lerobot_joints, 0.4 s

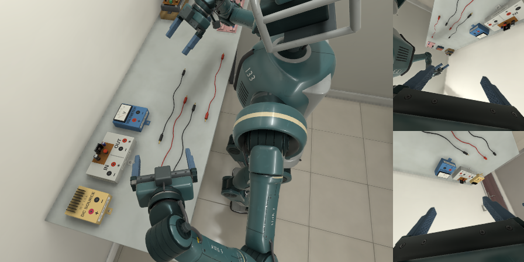R joints 57 44 -23 139 -103 90 31, 390 -108 357, 53 59 -60, -71 70 5, 110. L joints -15 61 64 119 -46 93 -37, 291 343 396, 39 -82 -41, 92 39 8, 110. Torso joints 450. Base. Camera 132 540 909, 16 -48 -86, -97 -24 -5
{"right_j1.pos": 57.0, "right_j2.pos": 43.6, "right_j3.pos": -22.7, "right_j4.pos": 138.7, "right_j5.pos": -103.5, "right_j6.pos": 90.1, "right_j7.pos": 30.9, "right_grip.pos": 100, "left_j1.pos": -14.7, "left_j2.pos": 61.5, "left_j3.pos": 64.0, "left_j4.pos": 119.0, "left_j5.pos": -46.1, "left_j6.pos": 92.9, "left_j7.pos": -36.7, "left_grip.pos": 100, "t1.pos": 450.0, "forward.pos": 0.0, "left.pos": 0.0, "turn_left.pos": 0.0}

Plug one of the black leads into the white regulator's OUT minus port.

{"right_j1.pos": 57.0, "right_j2.pos": 43.6, "right_j3.pos": -22.7, "right_j4.pos": 138.6, "right_j5.pos": -103.5, "right_j6.pos": 90.1, "right_j7.pos": 30.9, "right_grip.pos": 100, "left_j1.pos": -14.7, "left_j2.pos": 61.5, "left_j3.pos": 64.0, "left_j4.pos": 119.0, "left_j5.pos": -46.1, "left_j6.pos": 92.8, "left_j7.pos": -36.7, "left_grip.pos": 100, "t1.pos": 450.0, "forward.pos": 12.9, "left.pos": 8.8, "turn_left.pos": -0.7}
